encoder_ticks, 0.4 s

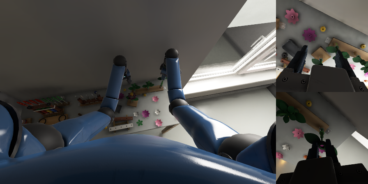R joints -5 31 77 0 -108 -57, 609 -173 174, 0 0 -100, 88 -47 0, 20. L joints -10 21 91 0 -113 38, 547 131 167, 0 0 -100, 46 -89 0, 71. Torso joints 765. Base. Head 3 62. Camera 95 3 869, 47 2 -88, 5 -100 0
1995,2401,2925,2046,815,1397,20,1930,2293,3086,2046,766,2475,71,765,0,0,2048,2080,2750

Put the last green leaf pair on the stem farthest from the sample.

1995,2388,2862,2046,891,1397,19,1930,2292,3087,2046,765,2475,71,765,0,0,2048,2079,2750
